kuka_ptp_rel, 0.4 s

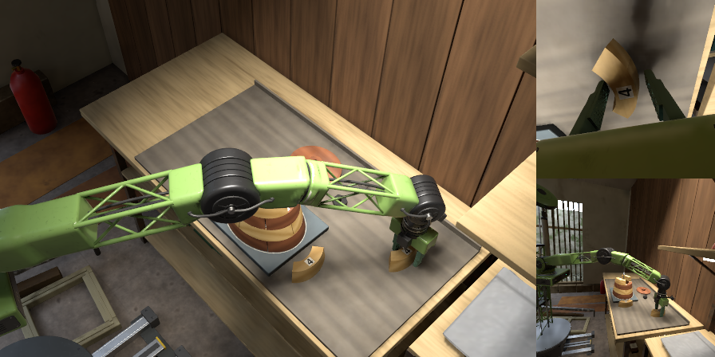R joints 19 73 39 0 67 -36, 1116 -370 30, 1 0 -100, 28 -96 0, 58. Torso joints 706. Base. Camera 430 -975 1372, 28 58 -77, 89 -45 -2

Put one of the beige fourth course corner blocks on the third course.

GRIP(20.3)
